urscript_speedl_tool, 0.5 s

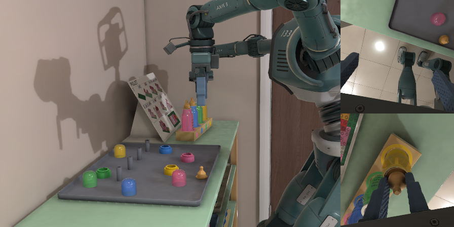R 142 311 2089, 0 100 0, 89 0 45, 25. L 80 175 1140, 0 100 0, 12 0 99, 110. Base. Camera 468, -1 19 98, 100 3 0

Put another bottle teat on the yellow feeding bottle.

speedl(in_tool([0.000, -0.003, 0.003, 0.00, 0.00, 0.00]), a=5) # right
rq_move(205) # right
speedl(in_tool([0.000, 0.000, 0.000, 0.00, 0.00, 0.00]), a=5) # left
rq_move(0) # left
set_base([0.000, 0.000, 0.000])
